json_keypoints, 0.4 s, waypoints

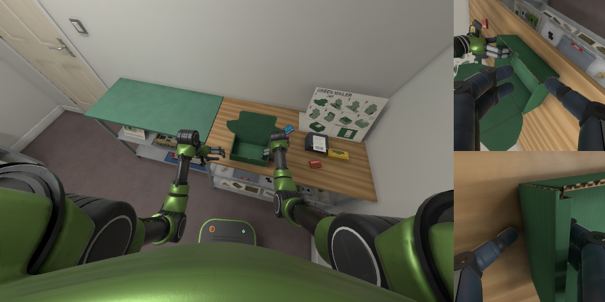R 562 -229 825, 5 31 -95, 17 94 31, 28, tips 0 -22 144, 12 23 146, -12 23 146. L 476 67 974, 13 -76 -64, -11 63 -77, 36, tips 0 27 145, 12 -26 146, -12 -26 147. Base. Camera 100 4 1702, 49 3 -87, 7 -100 0
{"right": {"points": [556.0, -265.5, 939.6, 558.0, -251.0, 818.1, 566.2, -206.5, 832.9], "thumb": [0.0, -22.0, 144.4], "index": [11.5, 23.0, 146.0], "middle": [-11.5, 22.5, 146.3]}, "left": {"points": [460.3, 157.6, 1051.4, 473.2, 84.6, 953.0, 479.1, 49.2, 996.0], "thumb": [0.0, 27.2, 145.1], "index": [11.5, -26.3, 146.1], "middle": [-11.5, -25.7, 146.5]}, "base": [0.0, 0.0, 0.000]}

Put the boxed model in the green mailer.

{"right": {"points": [552.7, -255.7, 1016.8, 553.4, -251.7, 894.3, 563.3, -204.3, 906.1], "thumb": [0.0, -24.5, 145.2], "index": [11.5, 23.4, 146.1], "middle": [-11.5, 23.4, 146.5]}, "left": {"points": [460.3, 157.9, 1051.1, 473.2, 85.0, 952.5, 479.2, 49.3, 995.8], "thumb": [0.0, 26.7, 145.1], "index": [11.5, -26.1, 146.0], "middle": [-11.5, -25.8, 146.2]}, "base": [0.0, 0.1, 0.000]}
